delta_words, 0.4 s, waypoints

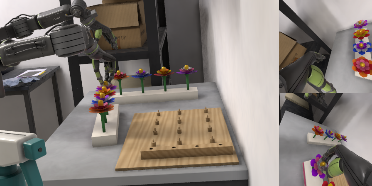R -172 331 1618, 1 100 0, 67 0 74, 17, tips 14 30 125, 24 62 126, 6 63 125, -10 41 61, -21 40 55. L -184 247 1926, 0 100 0, -80 0 -60, 96, tips 15 12 123, 21 -106 124, 4 -106 125, -13 -107 122, -28 -104 102. Base. Camera 482, -2 24 97, 100 10 0

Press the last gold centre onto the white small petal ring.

R left 6 up 29 away 3 open 23t500489500i500513500m500512500r500499503l500500504 L right 0 B500500500
